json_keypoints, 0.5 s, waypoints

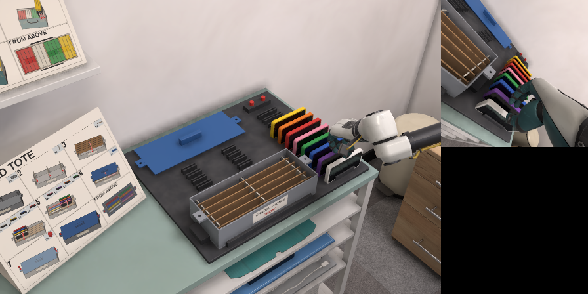R 330 -575 115, -11 -20 -97, 68 -73 7, 17, tips 15 31 124, 23 62 125, 6 63 125, -10 40 66, -21 40 59. Base. Camera 532 546 1106, 10 -74 -67, -99 -12 -1
{"arm": {"points": [343.3, -550.9, 232.2, 317.0, -561.3, 114.1, 342.3, -588.2, 116.7], "thumb": [14.8, 30.8, 124.3], "index": [23.2, 62.3, 125.2], "middle": [6.2, 63.2, 125.3], "ring": [-9.9, 40.1, 66.0], "little": [-21.1, 39.5, 59.3]}, "base": [0.0, 0.0, 0.000]}

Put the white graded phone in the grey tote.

{"arm": {"points": [327.7, -564.3, 219.4, 301.9, -574.0, 101.1, 327.2, -601.0, 103.6], "thumb": [14.9, 31.1, 124.8], "index": [23.2, 62.4, 125.2], "middle": [6.2, 63.0, 125.7], "ring": [-9.9, 40.0, 66.0], "little": [-21.7, 39.5, 58.7]}, "base": [-0.2, 0.1, 0.000]}
